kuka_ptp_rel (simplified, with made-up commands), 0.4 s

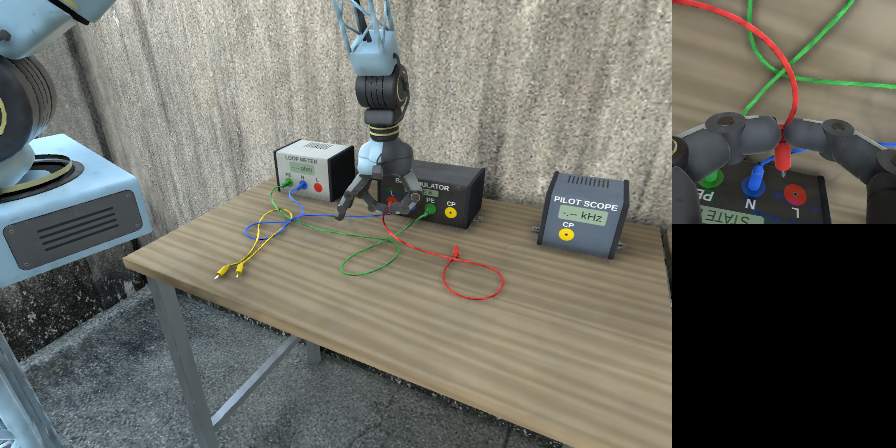R joints 25 45 19 112 -33 24 -99, 677 -109 67, 7 -1 -100, -45 89 -4, 1, tips 0 -15 157, 30 107 170, 0 10 160, -30 107 170. Torso joints 633. Camera 15 -660 489, 60 66 -46, 72 -69 -5

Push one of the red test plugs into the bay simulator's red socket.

PTP_REL {A1 -7.82, A2 1.93, A3 -4.80, A4 -1.30, A5 1.34, A6 -2.46, A7 10.79}
GRIP(0.0)
